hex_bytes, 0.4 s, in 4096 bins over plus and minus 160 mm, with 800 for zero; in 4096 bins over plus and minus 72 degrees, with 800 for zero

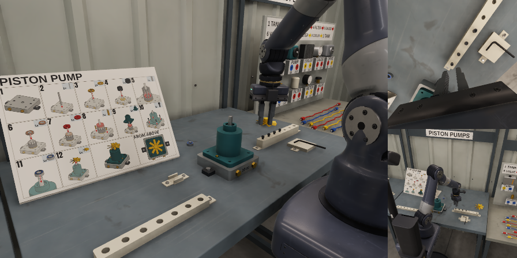R 241 256 786, 0 100 0, 100 0 1, 20. Base. Camera 352, 0 34 94, 100 -1 0

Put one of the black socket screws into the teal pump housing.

7FE80C9E98007F67F4D0B800800800
